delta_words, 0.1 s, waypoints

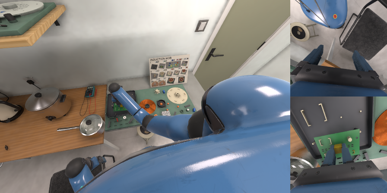R -201 713 409, -1 100 1, 99 0 10, 23. L -307 759 -14, 0 100 0, -79 0 -62, 94. Base. Camera 1620, 0 82 57, 100 0 0

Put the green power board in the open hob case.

R left 3 down 32 near 5 tipnear 1 ccw 4 tipright 1 close 23 L right 0 tipaway 0 B500500500
